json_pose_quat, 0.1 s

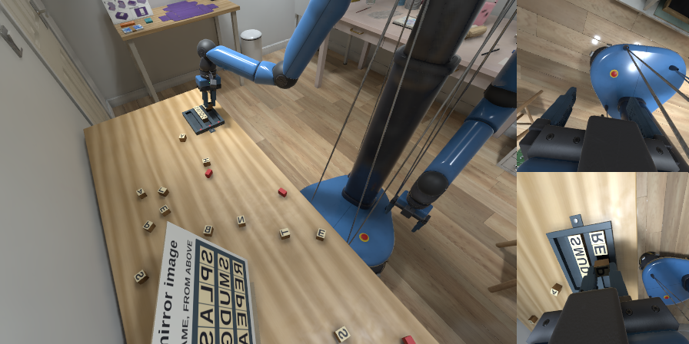R 290 -665 842, 18 -5 -98, -95 25 -19, 25. L 134 211 625, 0 0 -100, -8 -100 0, 94. Base. Camera 777 141 1448, -43 -47 -77, -68 73 -6
{"right": {"position": [0.290, -0.665, 0.842], "rotation": [0.059, -0.608, 0.788, -0.076], "gripper": 0.025}, "left": {"position": [0.134, 0.211, 0.625], "rotation": [0.000, -0.999, 0.041, 0.001], "gripper": 0.094}, "base": [0.000, 0.000, 0.000]}

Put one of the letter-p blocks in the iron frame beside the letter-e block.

{"right": {"position": [0.291, -0.666, 0.839], "gripper": 0.015}}
